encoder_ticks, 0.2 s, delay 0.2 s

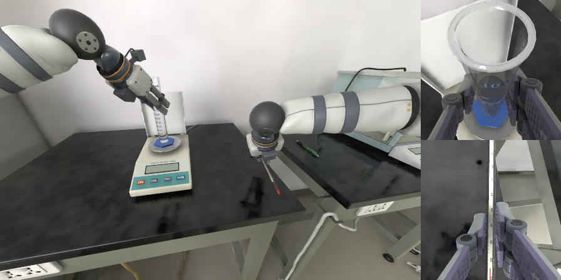R joints 137 36 65 106 73 83 70, 520 -219 58, 51 -32 -80, -10 -94 32, 10. L joints 128 34 100 81 83 71 27, 602 122 222, 66 -28 -69, -39 -92 0, 32. Torso joints 400. Camera 140 -7 341, 88 -7 -48, -8 -100 0
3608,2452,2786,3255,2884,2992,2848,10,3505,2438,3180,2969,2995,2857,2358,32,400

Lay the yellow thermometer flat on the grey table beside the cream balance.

3604,2433,2793,3240,2890,2988,2849,8,3505,2438,3180,2970,2994,2856,2357,29,400
